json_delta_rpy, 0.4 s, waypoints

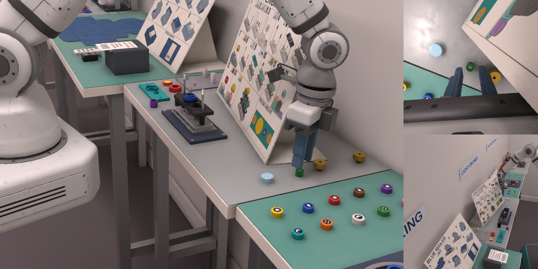R 494 -290 39, -2 6 -100, 97 26 0, 27. Base. Camera -191 -827 481, 57 70 -42, 78 -62 2

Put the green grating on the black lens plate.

{"arm": {"position": {"x": -1.0, "y": 0.5, "z": -19.9}}}
